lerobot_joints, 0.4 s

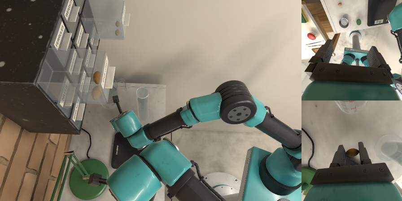R joints -21 55 80 -61 49 -86, 803 -54 65, 42 -27 -87, -55 -83 -1, 36. L joints -21 20 82 -19 85 24, 581 210 353, 0 0 -100, 0 -100 0, 94. Camera 536 239 975, 17 -43 -89, -92 -38 1
{"right_j1.pos": -21.1, "right_j2.pos": 55.3, "right_j3.pos": 80.0, "right_j4.pos": -60.8, "right_j5.pos": 49.5, "right_j6.pos": -86.1, "right_grip.pos": 38, "left_j1.pos": -21.4, "left_j2.pos": 20.3, "left_j3.pos": 82.1, "left_j4.pos": -18.6, "left_j5.pos": 85.4, "left_j6.pos": 24.2, "left_grip.pos": 100}

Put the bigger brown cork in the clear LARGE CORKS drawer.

{"right_j1.pos": -25.9, "right_j2.pos": 46.8, "right_j3.pos": 84.0, "right_j4.pos": -58.8, "right_j5.pos": 48.6, "right_j6.pos": -90.5, "right_grip.pos": 27, "left_j1.pos": -21.4, "left_j2.pos": 20.3, "left_j3.pos": 82.2, "left_j4.pos": -18.7, "left_j5.pos": 85.4, "left_j6.pos": 24.2, "left_grip.pos": 100}
